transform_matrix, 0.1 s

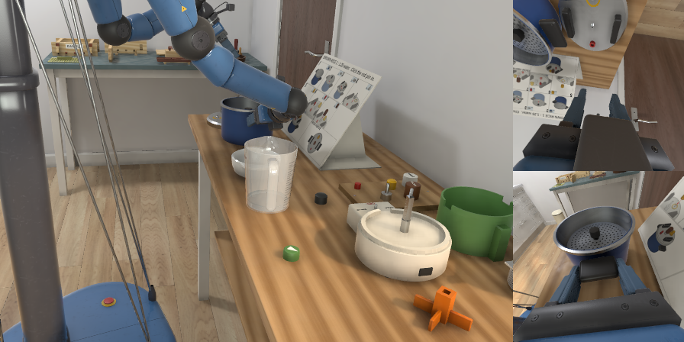R 545 -14 93, 7 88 -46, 100 -8 0, 64. L 597 320 240, 59 -18 -79, 30 95 0, 45. Base. Camera -114 -1240 488, 44 82 -37, 89 -45 5
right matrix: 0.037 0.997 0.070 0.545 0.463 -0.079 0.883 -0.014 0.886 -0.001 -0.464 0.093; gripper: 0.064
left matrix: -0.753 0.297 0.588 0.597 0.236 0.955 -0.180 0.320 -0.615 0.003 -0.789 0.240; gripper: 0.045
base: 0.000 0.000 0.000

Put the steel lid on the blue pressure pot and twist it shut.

right matrix: 0.049 0.993 0.104 0.534 0.454 -0.115 0.884 -0.029 0.890 0.003 -0.457 0.095; gripper: 0.054
left matrix: -0.752 0.297 0.589 0.596 0.237 0.955 -0.179 0.318 -0.615 0.005 -0.788 0.241
